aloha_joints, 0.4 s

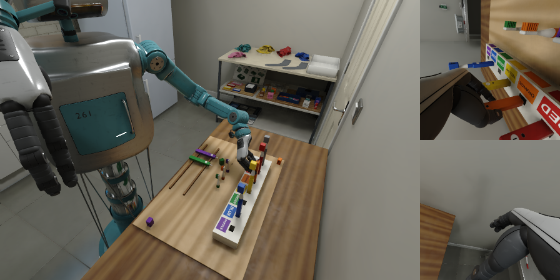R joints 105 12 -53 67 54 -107 42, 564 -100 554, 0 0 -100, 100 0 0, 96, tips 15 -12 123, 21 106 124, 4 106 125. L joints -11 43 15 102 70 -43 -92, 453 451 121, 64 34 -69, -47 88 0, 8, tips 16 -30 124, 17 -61 126, 7 -45 63. Torso joints 443. Base. Camera 840 -67 732, -64 47 -61, 58 82 3
[-0.195, 0.743, 0.254, 1.772, 1.225, -0.753, -1.600, 0.08, 0.016, -0.030, 0.124, 0.017, -0.061, 0.126, 0.007, -0.045, 0.063, 1.841, 0.203, -0.924, 1.163, 0.949, -1.862, 0.729, 1.00, 0.015, -0.012, 0.123, 0.021, 0.106, 0.124, 0.004, 0.106, 0.125, 0.443, 0.000, 0.000, 0.000]

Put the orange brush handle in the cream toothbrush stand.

[-0.196, 0.737, 0.258, 1.755, 1.269, -0.745, -1.630, 0.00, 0.018, -0.047, 0.119, 0.019, -0.045, 0.120, 0.007, -0.045, 0.063, 1.841, 0.203, -0.924, 1.163, 0.949, -1.862, 0.729, 1.00, 0.015, -0.012, 0.123, 0.021, 0.106, 0.124, 0.004, 0.106, 0.125, 0.443, 0.000, 0.000, 0.000]
